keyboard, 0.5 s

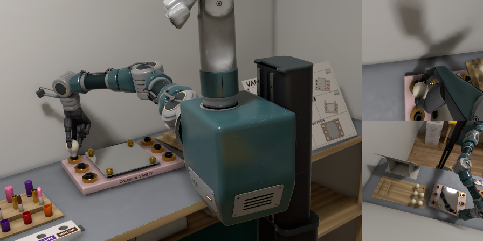R -416 587 1529, -8 90 -43, 17 44 88, 34, tips 15 21 124, 25 70 126, 6 70 125, -10 43 55, -22 42 51. Base. Camera 677, -2 32 95, 100 7 0

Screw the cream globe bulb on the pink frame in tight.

> d1 s1 e34 x15
